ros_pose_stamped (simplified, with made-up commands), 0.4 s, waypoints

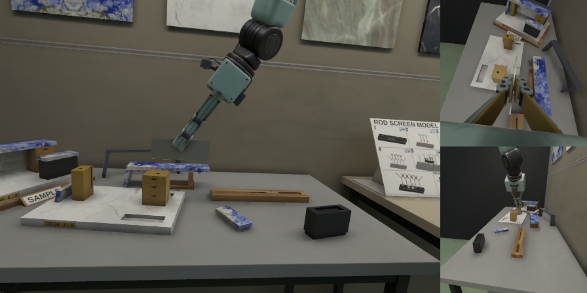R 646 -605 1029, 56 -5 -82, -7 -100 2, 2. Camera 627 94 1151, -12 -97 -19, -99 11 7
pose: {position: {x: 0.6456, y: -0.6050, z: 1.0289}, orientation: {x: 0.954, y: -0.028, z: 0.297, w: 0.019}}
gripper: {position: 0.0022}

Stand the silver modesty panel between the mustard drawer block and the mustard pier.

pose: {position: {x: 0.7933, y: -0.5835, z: 1.0364}, orientation: {x: 0.952, y: -0.054, z: 0.301, w: 0.021}}
gripper: {position: 0.0000}
